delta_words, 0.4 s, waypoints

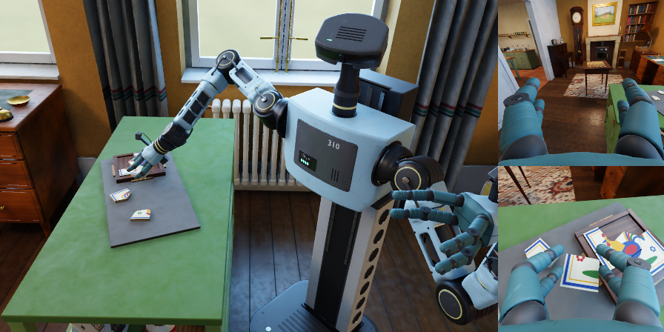R -383 788 1203, -70 70 15, 15 -6 99, 44, tips 19 -31 131, 19 29 130, -19 35 131, -19 -35 131. L 273 403 461, -98 7 -18, -18 7 98, 112, tips 19 66 131, 19 -66 131, -19 -66 131, -19 66 131. Base. Camera 1644, 1 54 84, 100 -2 0

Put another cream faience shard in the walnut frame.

R right 12 down 3 away 43 tipaway 1 ccw 20 close 1i500500500m500495499r500505499 L right 0 B500500500
